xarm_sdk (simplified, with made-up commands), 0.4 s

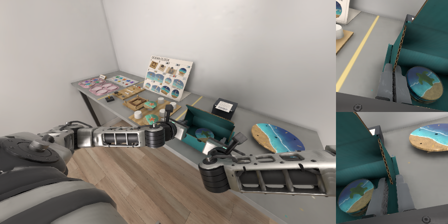R 474 11 100, 93 -8 -36, -9 -100 0, 15. L 490 204 98, 93 -7 -36, -7 -100 0, 2. Base. Camera 113 48 452, 67 44 -59, 55 -83 0
right.set_servo_cartesian([473.8, 10.5, 99.7, -179.9, -68.8, -5.1])
right.set_gripper_position(115)
left.set_servo_cartesian([489.8, 204.0, 98.1, 179.3, -69.0, -3.5])
left.set_gripper_position(15)
base.move(0.0, 0.0, 0.0)

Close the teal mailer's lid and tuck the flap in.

right.set_servo_cartesian([446.3, 2.7, 131.0, -186.2, -63.4, 9.3])
left.set_servo_cartesian([490.1, 204.2, 97.6, 179.6, -69.1, -3.5])
left.set_gripper_position(0)
base.move(0.1, 0.0, 0.0)
